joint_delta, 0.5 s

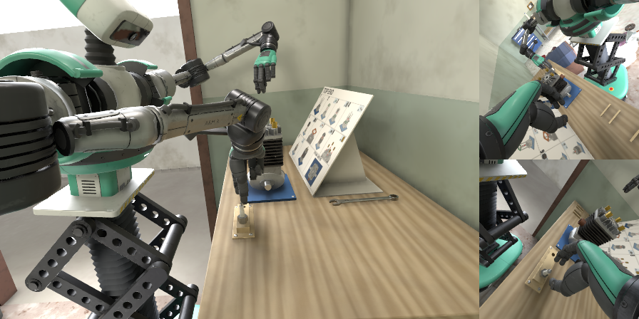R joints 97 70 -96 127 113 -57 -46, 353 -122 92, 0 0 -100, -8 100 0, 36, tips 15 21 124, 24 72 126, 7 72 125, -10 40 66, -21 39 59. L joints 114 66 -86 77 132 -111 -83, 442 345 282, 0 0 -100, 34 94 0, 20, tips 15 -30 124, 24 -65 126, 7 -64 125, -10 -40 66, -21 -39 59. Torso joints 248. Base. Camera 374 -680 347, -4 95 -30, 100 1 -9

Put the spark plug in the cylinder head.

R463512474517432559542501t500500500i500500500m500500500r500500500l500500500 Lt500500501i501500500m500500500r500500500l500500499
